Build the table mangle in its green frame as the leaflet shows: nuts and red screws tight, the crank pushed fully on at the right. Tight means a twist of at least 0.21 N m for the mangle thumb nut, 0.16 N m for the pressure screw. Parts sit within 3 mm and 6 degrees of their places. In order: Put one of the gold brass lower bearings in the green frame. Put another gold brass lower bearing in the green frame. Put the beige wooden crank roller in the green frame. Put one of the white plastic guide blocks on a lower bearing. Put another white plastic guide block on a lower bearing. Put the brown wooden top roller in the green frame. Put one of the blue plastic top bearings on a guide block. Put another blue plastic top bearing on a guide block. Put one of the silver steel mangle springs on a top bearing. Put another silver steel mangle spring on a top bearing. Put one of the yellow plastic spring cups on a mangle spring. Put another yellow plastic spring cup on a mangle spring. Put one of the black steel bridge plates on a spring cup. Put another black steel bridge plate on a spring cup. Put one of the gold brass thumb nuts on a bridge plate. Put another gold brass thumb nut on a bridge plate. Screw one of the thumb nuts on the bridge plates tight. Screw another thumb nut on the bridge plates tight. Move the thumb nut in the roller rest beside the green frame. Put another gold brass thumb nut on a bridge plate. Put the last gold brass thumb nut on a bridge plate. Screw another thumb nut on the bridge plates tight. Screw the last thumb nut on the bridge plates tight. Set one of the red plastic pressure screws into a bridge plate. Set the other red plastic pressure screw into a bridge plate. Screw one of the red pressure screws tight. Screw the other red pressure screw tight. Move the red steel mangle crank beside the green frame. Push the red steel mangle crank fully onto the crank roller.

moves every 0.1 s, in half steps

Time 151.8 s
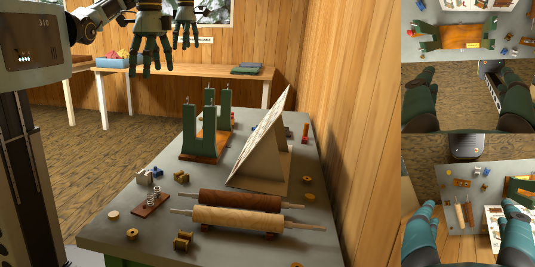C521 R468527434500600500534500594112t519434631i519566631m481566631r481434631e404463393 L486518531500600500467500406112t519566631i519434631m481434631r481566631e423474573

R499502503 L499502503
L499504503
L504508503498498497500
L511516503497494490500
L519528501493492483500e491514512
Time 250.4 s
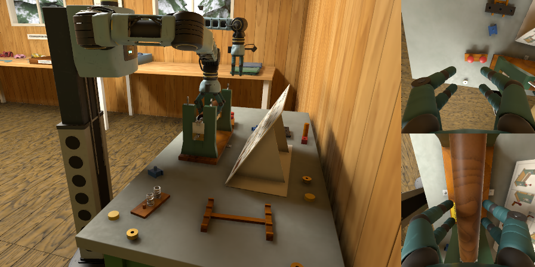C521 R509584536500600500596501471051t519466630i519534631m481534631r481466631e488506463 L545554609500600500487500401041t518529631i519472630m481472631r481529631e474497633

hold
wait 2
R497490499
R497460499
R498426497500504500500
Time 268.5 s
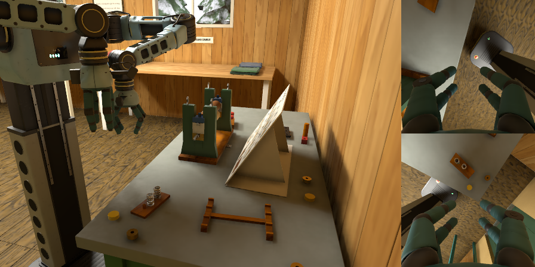C521 R440554413501600501522500402040t518472631i519528631m481528631r481472631e373493377 L438582477500600500400500500040t518528631i519472631m481472631r481528631e483504534

hold
hold
L497502499
hold
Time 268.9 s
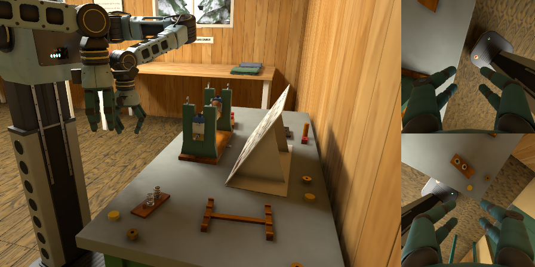C521 R440554413500600500522500402040t518472631i519528631m481528631r481472631e373493377 L438582477500600500400500500040t518528631i519472631m481472631r481528631e483504535

hold
hold
hold
hold
R513532507500492500500t500502500i500496499m500496499r500503499
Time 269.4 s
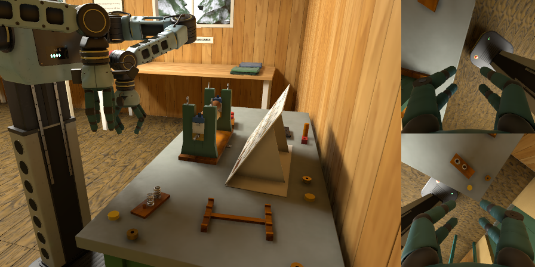C521 R440554413501600500522500402040t518472631i519528631m481528631r481472631e373493377 L438582477500600500400500500040t518528631i519472631m481472631r481528631e483504535

R529566511500482500500t500509498i500484496m500485496r500515496
R546604516500470500500t500503500i500494499m500495499r500505499
R556624519500460500500t500511498i500483495m500484496r500517496
R559638519499452498500t500498501i500506502m500506502r500495502
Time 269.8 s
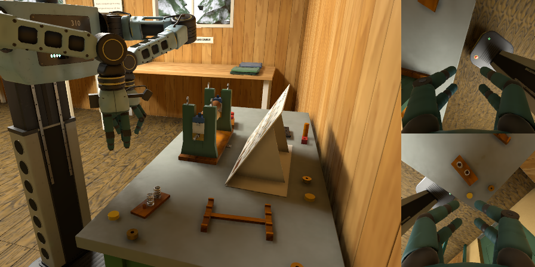C521 R448571415499600501538501408020t518480630i519516628m481517629r481483628e381499380 L439582477500600500400500500040t518528631i519472631m481472631r481528631e483504535

R560642521499448498500m500506502
R557644520498448497500
R553642521498454497500t500497501e561568548
R538628515500464496500e547558542
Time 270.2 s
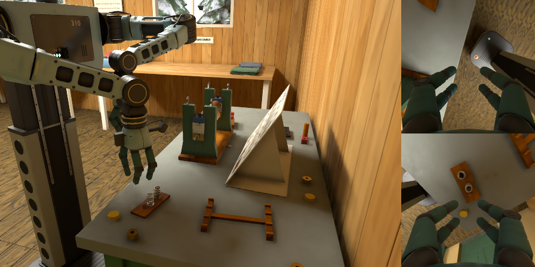C521 R458595419499600500563501422033t518475631i519524631m481524631r481476631e393511387 L439582477500600500400500500040t518528631i519472631m481472631r481528631e483504534

R521604509500476496500e529548532
R506566503
R501532502
R500512500
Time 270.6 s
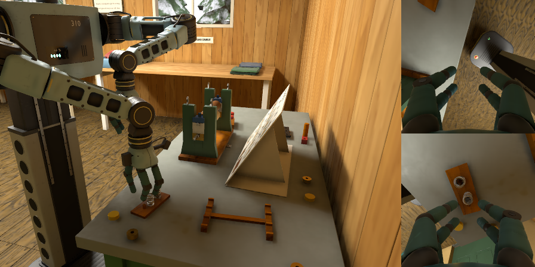C521 R460606419500600500568500427034t518475631i519525631m481525631r481476631e397517391 L438582477500600500400500500040t518528631i519472631m481472631r481528631e483504535

hold
hold
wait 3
R499502503
hold
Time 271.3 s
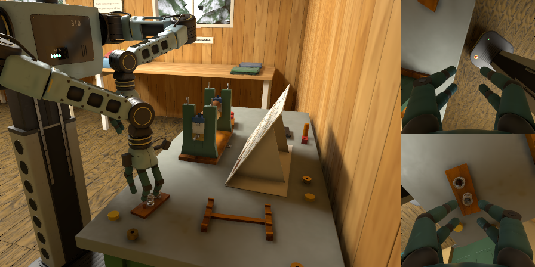C521 R460606419500600500568500427034t518475631i519525631m481525631r481476631e397517391 L439582477500600500400500500040t518528631i519472631m481472631r481528631e483504535

hold
hold
R497514499
R497526499499500503500
R496532500
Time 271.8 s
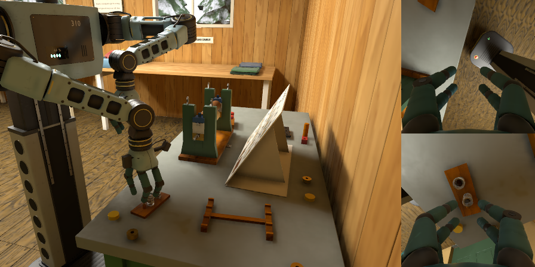C521 R460608419500600500569500427034t518475631i519525631m481525631r481476631e398518392 L438582477500600500400500500040t518528631i519472631m481472631r481528631e483504535

R497530499
R497520499
hold
hold
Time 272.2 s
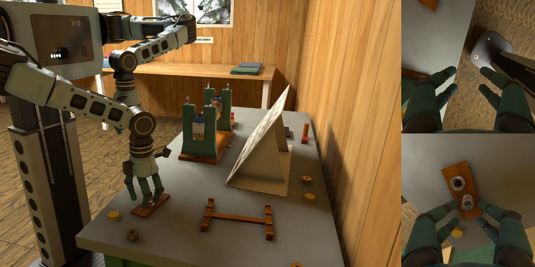C521 R460612419499600500568501427034t518475631i519525631m481525631r481475631e398520393 L439582477500600500400500500040t518528631i519472631m481472631r481528631e483504535

hold
Rt500506500i500494500m500494500r500505500 Lt500497501i500503500m500503500r500497501
Rt500512500i500488500m500488500r500511500 Lt500497500i500506499m500506499r500496500
Rt500512500i500488500r500511500 Li500503500m500503500r500497500
Rt500502499i500496499m500496499r500504499 Lt500496499i500506499m500506499r500495499
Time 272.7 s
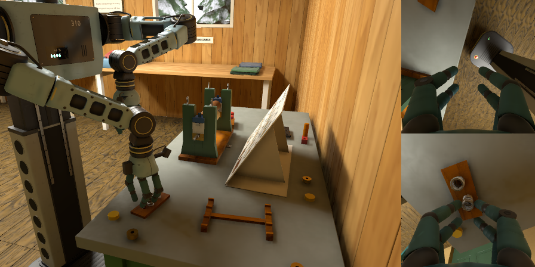C521 R460612419499600500568500427017t518484631i519517632m481516631r481483631e398520393 L439582477500600500400500500034t518525631i519475631m481476631r481526631e483504535

Rt500505497i500491496m500493497r500508497 Lt500499500i500499500m500499500r500499500
Rt500508496i500486494m500489495r500511495 Li500499500m500499500
R498496501t500510496i500486494m500488495r500512495 Lt500501500
R498474501502504499500t500509497 Lt500501500
